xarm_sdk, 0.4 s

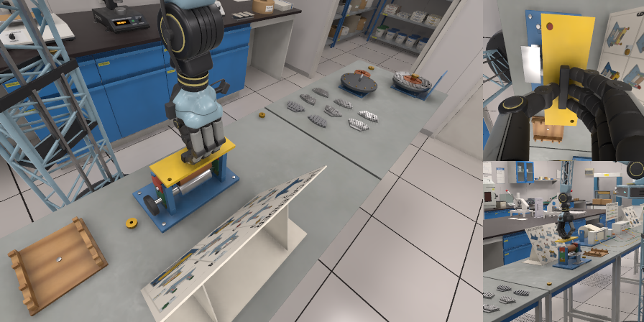R 533 -151 216, -3 2 -100, 84 -54 -4, 10, tips 0 -17 175, 30 17 178, 0 16 178, -30 16 178. Camera 700 -562 626, -8 70 -71, 97 21 9
arm.set_servo_cartesian([533.2, -150.8, 216.3, -177.7, -0.1, 57.3])
arm.set_gripper_position(56)
arm.move_thumb(0.0, -17.1, 174.8)
arm.move_index(30.3, 16.5, 177.6)
arm.move_middle(0.0, 16.2, 177.8)
arm.move_ring(-30.3, 15.9, 177.7)

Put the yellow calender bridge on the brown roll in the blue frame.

arm.set_servo_cartesian([524.7, -145.8, 217.0, -178.9, 0.2, 57.3])
arm.set_gripper_position(0)
arm.move_thumb(0.0, 5.2, 164.1)
arm.move_index(30.3, 3.5, 172.6)
arm.move_middle(0.0, 3.1, 172.7)
arm.move_ring(-30.3, 3.7, 172.7)
